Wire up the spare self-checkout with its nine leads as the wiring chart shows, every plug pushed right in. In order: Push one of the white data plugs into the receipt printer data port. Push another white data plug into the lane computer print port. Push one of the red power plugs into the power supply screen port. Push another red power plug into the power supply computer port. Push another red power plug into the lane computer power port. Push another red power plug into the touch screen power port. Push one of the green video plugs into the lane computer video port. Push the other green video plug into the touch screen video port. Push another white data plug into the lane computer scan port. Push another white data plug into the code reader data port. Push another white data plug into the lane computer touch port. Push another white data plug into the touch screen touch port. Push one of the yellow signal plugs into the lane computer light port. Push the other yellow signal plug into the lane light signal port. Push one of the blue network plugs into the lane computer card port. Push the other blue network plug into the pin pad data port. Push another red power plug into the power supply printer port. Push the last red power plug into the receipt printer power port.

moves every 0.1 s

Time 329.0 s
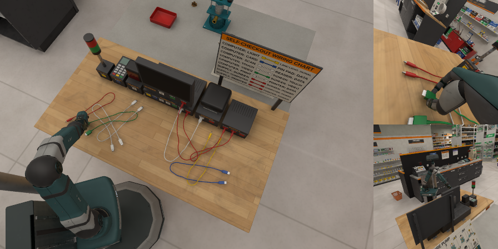C569 R363801367494600500483499599005t516533624i517562625m507544564e389685281

R509470503504510508500
R511473504506513510500
R512477504506514511500
R512478504507513512500
R512479504507513512500
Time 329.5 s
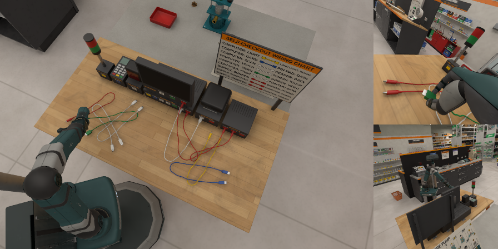C569 R367787369478597513506488599005t516533624i515562625m507545563e393680271

R512478504507513512500
R512478503507512512500
R512478503508512513500
R512479504508512513500
R512479504507511513500
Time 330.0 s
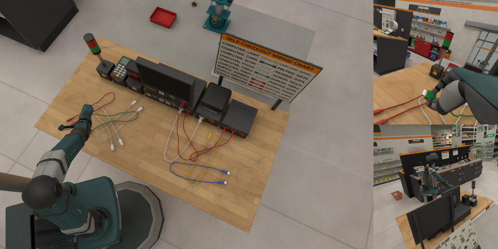C569 R372776372462587532531480593005t516533624i515562625m507545563e396677264

R512478504508511513500
R512478504508510514500
R512479504508510514500
R512479504508510515500
R512477504508509515500
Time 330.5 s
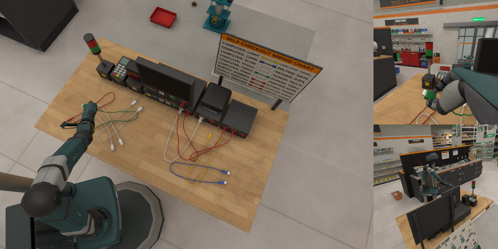C569 R378764375449569551553478582005t516533624i515562625m507545563e398676259

R512474504509508515500
R512471504509508515500
R512467505509507515500
R512461505509507515500
R512456505509506515500
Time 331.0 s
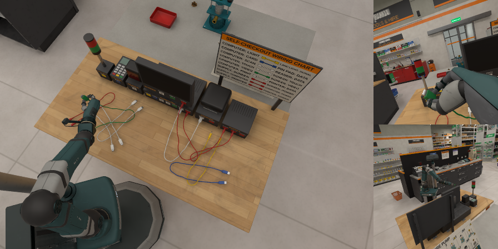C569 R383747378442545568569483571005t516533624i515562625m507545563e399674253

R512451505509506514500
R511449505508504512500
R509448504506503510500
R508447504505503509500
R507446505505502507500
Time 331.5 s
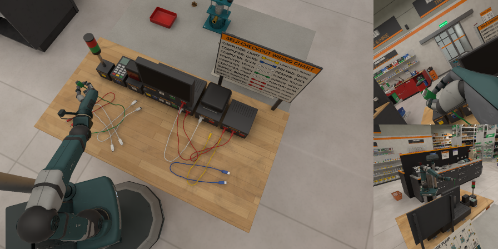C569 R388720380440524576577490563005t516533624i515562625m507545563e399673243

R507446507504502505500
R506446509503502505500
R506447510503502505500
R506447510503502504500
R506447508503501504500
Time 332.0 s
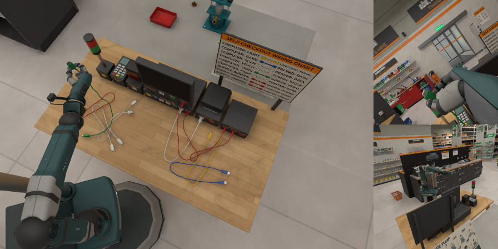C569 R391692385440514579579494561005t516533624i515562625m507545563e400673239

R506446505503501504500
R506446501504501505500
R506446498504501505500
R506446496503501505500
R506447495503501504500
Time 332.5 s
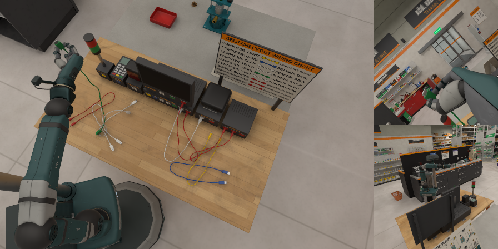C569 R393663386441505581581497559005t516533624i515562625m507545563e400673238

R505450496503501504500
R504462497503501503500
R502481498
hold
Rt500521492
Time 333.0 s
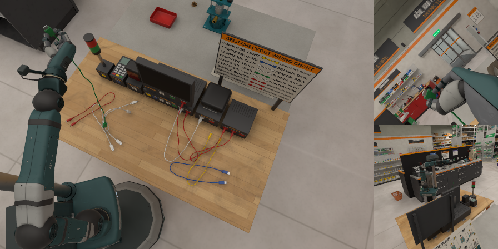C569 R395648384442500581581498558005t516533624i515562625m507545563e400673239

hold
hold
R500500500
hold
R500499500
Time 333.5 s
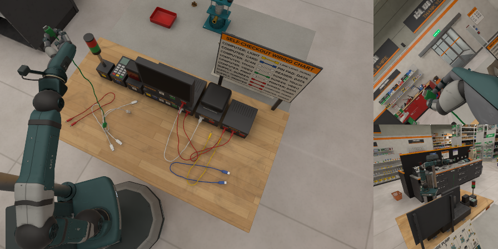C569 R395648384442500582581498558005t516533624i515562625m507545563e400673239

R501493501500500501500
R501486501
R501488500501500501500
hold
hold
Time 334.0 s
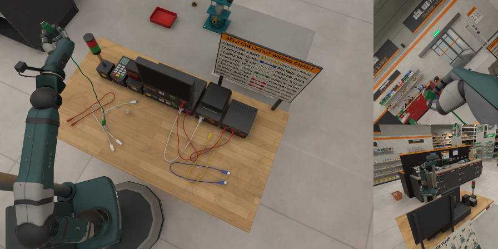C569 R395644385442499582582499558005t516533624i515562625m507545563e400673241

hold
hold
R500499500
hold
hold
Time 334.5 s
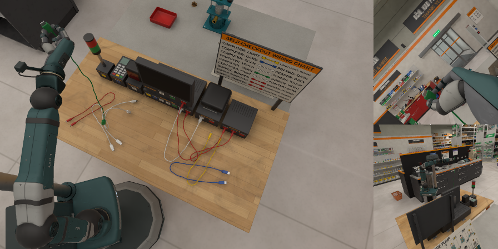C569 R395644385442498582582499558005t516533624i515562625m507545563e400673241

hold
hold
hold
hold
hold
